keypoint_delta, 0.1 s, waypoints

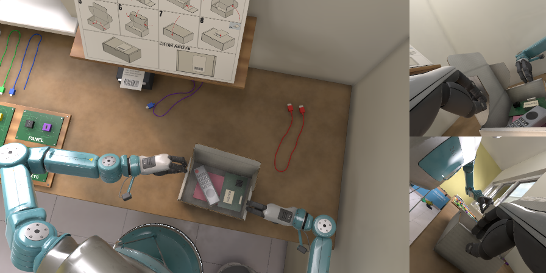R 160 1207 31, -59 78 22, -74 -63 25, 20, tips 15 29 125, 21 65 125, 4 65 125. L -69 1142 153, 71 70 -5, -69 67 -29, 0, tips 15 -41 124, 22 -51 125, 4 -49 124. Base. Camera 1286, 0 98 22, 100 0 0

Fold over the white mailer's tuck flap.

R499504500500498500506505498t500499500m500494499 L485481508500500497500500497t501496499i500502499m500500501 B500500500
